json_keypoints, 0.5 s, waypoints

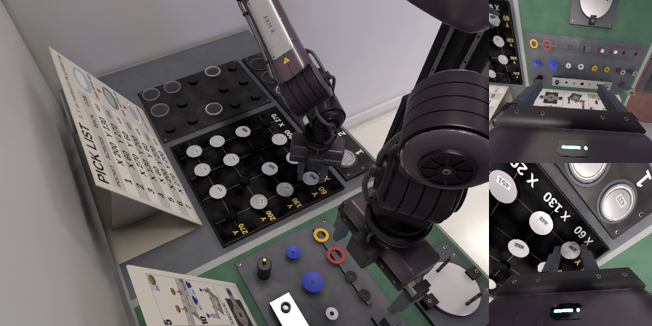R 285 0 23, 0 0 -100, -78 62 0, 39. L 417 287 236, 0 0 -100, 0 100 0, 110. Base. Camera 658 396 742, -28 -55 -79, -88 47 -2
{"right": {"points": [284.5, 0.1, 143.0, 307.5, -17.9, 23.0, 261.5, 18.5, 23.0]}, "left": {"points": [417.6, 287.1, 356.0, 417.3, 351.8, 235.9, 417.3, 221.8, 236.2]}, "base": [0.0, 0.0, 0.000]}

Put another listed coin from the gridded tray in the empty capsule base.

{"right": {"points": [278.3, -17.1, 166.5, 299.0, -33.3, 46.5, 257.6, -0.6, 46.5]}, "left": {"points": [417.4, 287.0, 356.0, 417.2, 351.9, 235.9, 417.2, 221.9, 236.1]}, "base": [-0.1, -0.2, 0.000]}
